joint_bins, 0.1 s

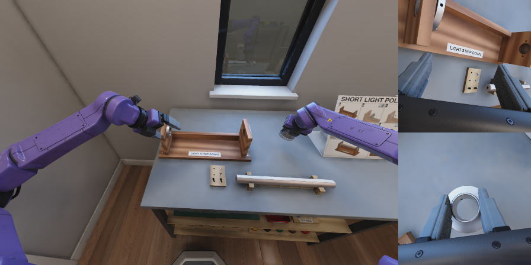R joints 121 62 49 93 56 66 49, 628 -435 121, 50 -23 -83, -51 -86 -7, 40. L joints 84 58 109 115 69 77 40, 532 122 214, 39 -50 -78, -2 -85 53, 90. Torso joints 686. Base. Head 0 45. Camera 132 0 605, 71 0 -71, 0 -100 0

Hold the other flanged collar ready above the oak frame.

132 128 133 133 140 132 118 81 121 123 133 123 143 123 140 243 128 128 128 128 128 128
